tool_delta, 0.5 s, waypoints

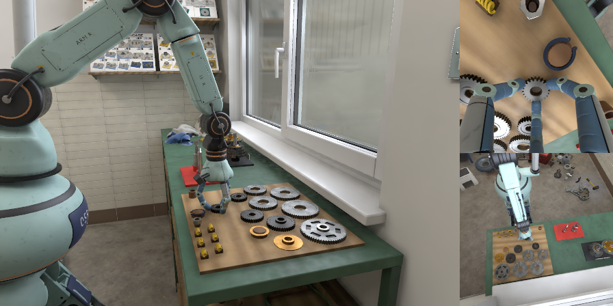R -43 381 816, 0 100 0, -49 0 87, 39, tips 0 -29 145, 24 13 145, -23 14 145. Base. Camera 403, 0 26 97, 100 2 0

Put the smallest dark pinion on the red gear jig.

R499501487500500500485t500513496i486493494m514492494 B500500500
